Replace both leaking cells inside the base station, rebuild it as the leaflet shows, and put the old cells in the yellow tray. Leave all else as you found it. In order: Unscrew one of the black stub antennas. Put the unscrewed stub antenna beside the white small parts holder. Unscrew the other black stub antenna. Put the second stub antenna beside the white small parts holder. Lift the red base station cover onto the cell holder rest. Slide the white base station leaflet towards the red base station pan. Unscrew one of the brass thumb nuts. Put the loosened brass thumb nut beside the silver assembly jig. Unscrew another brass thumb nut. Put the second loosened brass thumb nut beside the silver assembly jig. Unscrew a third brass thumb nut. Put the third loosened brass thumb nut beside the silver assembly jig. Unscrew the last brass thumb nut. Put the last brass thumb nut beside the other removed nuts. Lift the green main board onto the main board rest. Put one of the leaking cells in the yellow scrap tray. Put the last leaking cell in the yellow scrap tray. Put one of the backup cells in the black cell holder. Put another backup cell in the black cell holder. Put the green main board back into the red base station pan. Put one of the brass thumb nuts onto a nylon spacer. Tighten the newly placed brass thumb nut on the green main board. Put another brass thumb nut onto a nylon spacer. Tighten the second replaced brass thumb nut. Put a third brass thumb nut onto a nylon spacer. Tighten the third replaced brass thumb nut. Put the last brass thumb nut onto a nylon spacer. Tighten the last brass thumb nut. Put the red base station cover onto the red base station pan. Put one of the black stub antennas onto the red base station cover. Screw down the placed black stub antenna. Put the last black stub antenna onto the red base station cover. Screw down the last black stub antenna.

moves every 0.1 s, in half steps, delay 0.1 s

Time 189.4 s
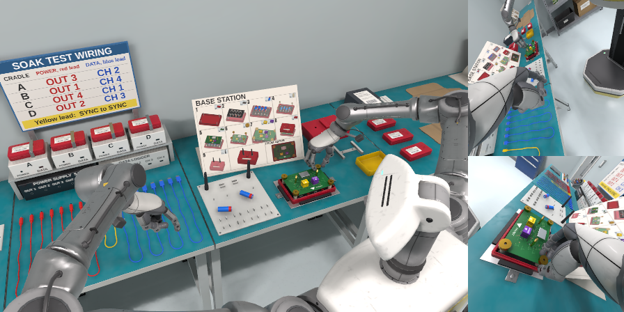C540 R576731516502600499400501494022t515529634i526568635m507568635r489547560e660641470 L443686401488599492420486441000t527415602i531381631m506456570r489459563e432621307

R500498500502568503500t500501500i500501500e504444482
R500498497502556503500t500502500i500502500m500502500r500499502e496454488
R500498497501548502500
R501498494501544502500i500502500m500503500r500498505
R501498494501542502500t500499500r501498507
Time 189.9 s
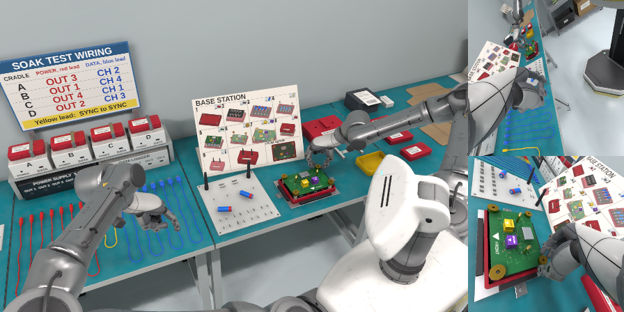C540 R576731516501600499410501543024t515531634i526571635m507570634r489545563e662633467 L443686401488599492420486441000t527415602i531381631m506456570r489459563e432621307

R502500496501550502500i499501500
R502500499500570500500r500499504
R499500498503590500500m500500501r500500502
R499498498503604500500r500500502e468528524
R499498498503612500500
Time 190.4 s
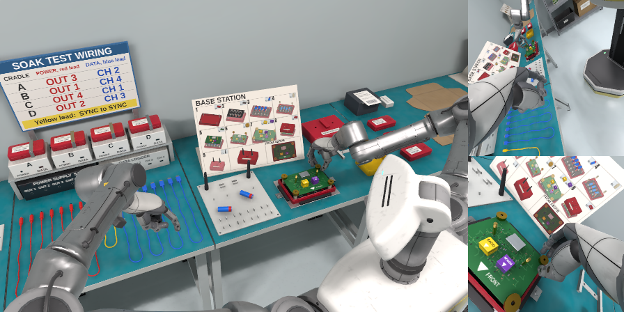C540 R576731516500600499457501590025t515530634i525572635m507571635r489544570e665643468 L443686401488599492420486441000t527415602i531381631m506456570r489459563e432621307

R499498498502616499500t500500501
R499498498502616499500e406510545
R499498498500614497500
R502498499499614496500e390506537
R502498496499616496500
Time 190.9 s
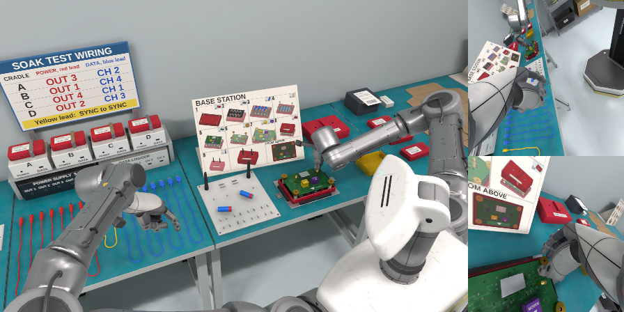C540 R576731517498600500555501583025t515530635i525572635m507571635r489544571e644646478 L443686401488599492420486441000t527415602i531381631m506456570r489459563e432621307

R501498494499612496500
R499498496498588497500e424510516
R499498496498558497500
R500498497498528497500
R502498496
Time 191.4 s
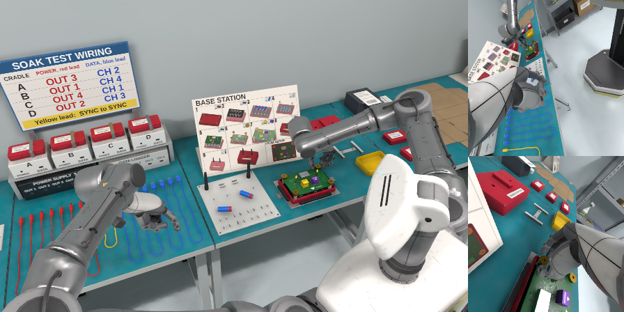C540 R576731516500600500595500531025t515530635i525572635m507571635r489544571e629648481 L443686401488599492420486441000t527415602i531381631m506456570r489459563e432621307

hold
R502498499500500500500
Rt500502500m500498500
Rt501506500i500496500m500495500
Rm500495500
Rt501506500i500496500m500494500
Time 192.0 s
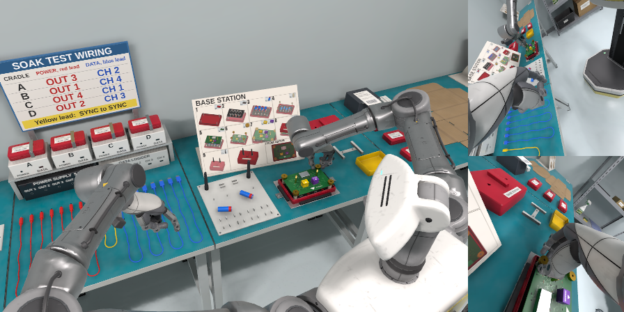C540 R576731516500600500595500530019t516533635i525569635m507568636r489544571e629648481 L443686401488599492420486441000t527415602i531381631m506456570r489459563e432621307

R502498499500498500500t500500499i500496500m500499499
Ri500496500
Ri500498500
Rt501509498m499496499
R500498497500498500500t502514497i499497499m499494499r500500497
R500498497500488500500t501513497
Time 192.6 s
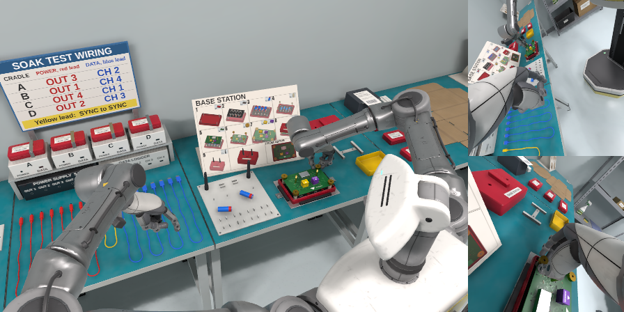C540 R576731516500600500595500531016t516534634i526566636m507567635r489544571e629648481 L443686401488599492420486441000t527415602i531381631m506456570r489459563e432621307

R503498498500476500500t501511497i499496498m500494498r500500497
R504498499500456500500t501510497r500500497
R504498499500438500500t501511497r500500497
R503498500501420502500t501513497i499495499m500493498r500500497e556490487
R503498500500406503500t501514496i499494498m500493497r500501497
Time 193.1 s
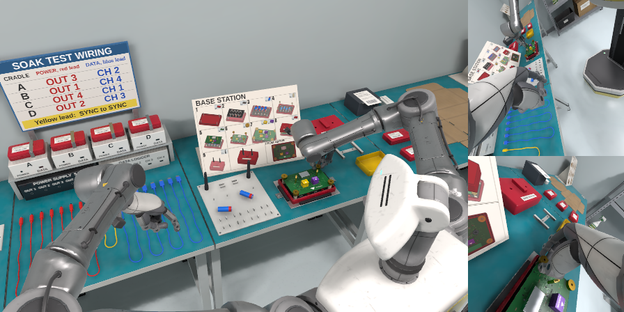C540 R576731516501600500578500563015t516535634i525566635m507566636r489544565e638647480 L443686401488599492420486441000t527415602i531381631m506456570r489459563e432621307

R502498499498398501500t501516495m500493497r500501497
R503500500501398502500t501516495r500501497e586496471
R503500500501398502500t501516495r500501498
R503498500500398503500t501516495
R503498500500396503500t501516495r500502499e572490462
